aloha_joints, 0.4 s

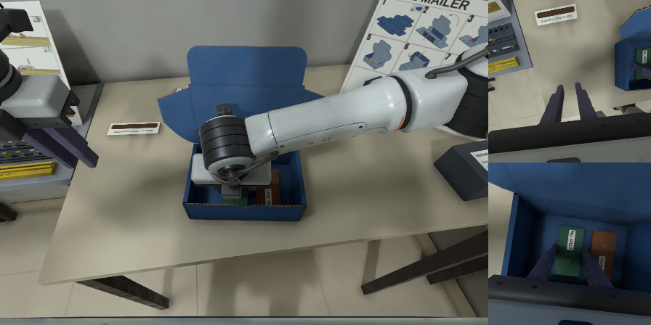R joints 86 9 -104 106 -116 81 103, 418 19 821, 31 -1 -95, -2 -100 0, 55. L joints 87 68 -75 125 -90 97 58, 394 285 963, 13 0 -99, 3 -100 0, 26. Torso joints 337. Base. Head 0 54. Camera 143 0 1297, 59 0 -81, 0 -100 0
[1.524, 1.186, -1.310, 2.178, -1.573, 1.690, 1.018, 0.20, 1.497, 0.158, -1.807, 1.843, -2.029, 1.419, 1.791, 0.43, 0.337, 0.000, 0.000, 0.000, -0.001, 0.941]

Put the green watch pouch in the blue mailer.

[1.525, 1.186, -1.309, 2.179, -1.572, 1.691, 1.018, 0.20, 1.494, 0.158, -1.810, 1.843, -2.032, 1.417, 1.793, 0.54, 0.337, 0.000, 0.000, 0.000, -0.002, 0.941]
